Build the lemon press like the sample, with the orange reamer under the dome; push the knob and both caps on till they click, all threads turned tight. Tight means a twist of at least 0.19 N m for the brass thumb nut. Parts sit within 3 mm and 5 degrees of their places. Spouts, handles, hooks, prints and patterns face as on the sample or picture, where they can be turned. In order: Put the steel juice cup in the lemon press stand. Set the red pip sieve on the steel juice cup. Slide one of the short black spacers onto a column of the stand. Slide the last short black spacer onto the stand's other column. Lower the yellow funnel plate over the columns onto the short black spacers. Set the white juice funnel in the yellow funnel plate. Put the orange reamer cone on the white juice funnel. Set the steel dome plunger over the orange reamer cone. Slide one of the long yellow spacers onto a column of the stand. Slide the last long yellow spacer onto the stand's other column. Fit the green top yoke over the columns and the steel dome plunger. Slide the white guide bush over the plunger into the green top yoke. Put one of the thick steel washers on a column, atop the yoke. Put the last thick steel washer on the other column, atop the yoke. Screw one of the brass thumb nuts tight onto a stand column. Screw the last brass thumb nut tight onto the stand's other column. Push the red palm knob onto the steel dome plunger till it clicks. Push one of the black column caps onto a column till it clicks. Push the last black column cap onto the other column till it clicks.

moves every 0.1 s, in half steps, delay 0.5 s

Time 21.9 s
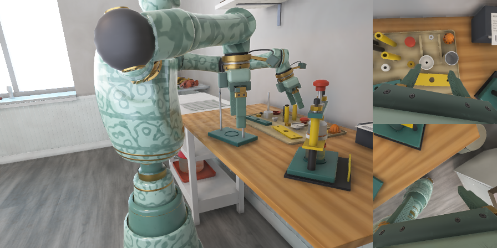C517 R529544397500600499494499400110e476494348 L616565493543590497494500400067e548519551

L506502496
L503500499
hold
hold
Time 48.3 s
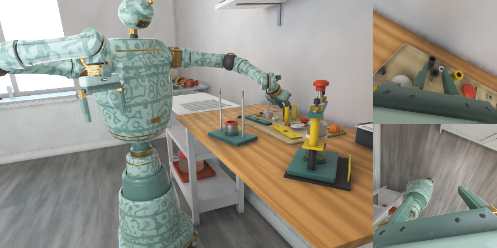C517 R432544433500600500433500426110e360494427 L623576550559570540557499418036e558514589

L500498500500500500492
hold
hold
hold
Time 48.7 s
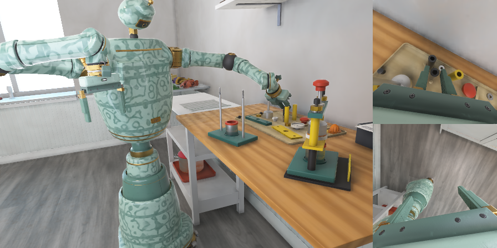C517 R432544433500600500433500426110e360494427 L622576550559570540557499418021e558514589

L500500500500500500492
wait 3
L496478501500502500500
L491454497
L465444486500508500500
L436446471500514500500e500470523
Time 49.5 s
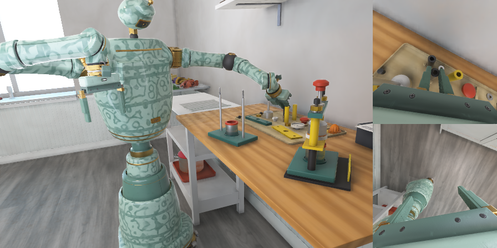C517 R432544433500600500433500426110e360494427 L623576550559570540557499418019e558514589

L421446464501518498500e500470517
L418448463502518501500e500474511
L418452463502518501500e501476504
L418452461502518501500
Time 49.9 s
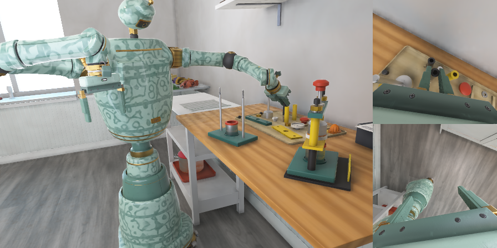C517 R432544433500600500433500426110e360494427 L619568549560570538555499416019e558511592

L416452460500518500500
L415452460500518500500
L416452462502518501500
L416452462502520501500
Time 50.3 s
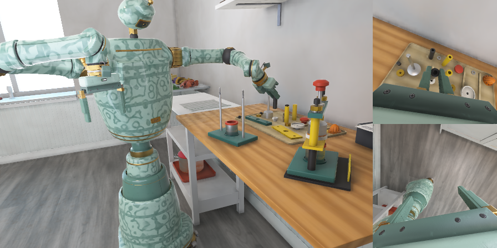C517 R432544433500600500433500426110e360494427 L602557540565570530542499409019e558505595

L415452460499520502500
L415450460499518502500
L415450460502518501500
L415450460502518501500
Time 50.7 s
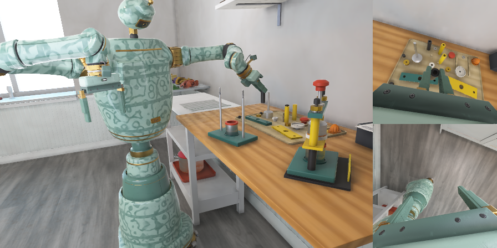C517 R432544433500600500433500426110e360494427 L584547532569569520529499404019e559499591

L414452461500518500500
L414452461500520500500
L416452462500520500500
L421454464499518502500e468448451
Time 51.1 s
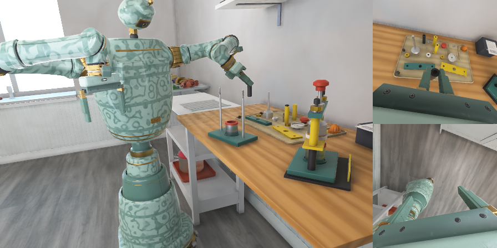C517 R432544433500600500433500426110e360494427 L566536523571570510515498401019e557488582

L437464469501514503500e474462459
L453474477500510500500e479472469
L471484486500506500500
L485490495
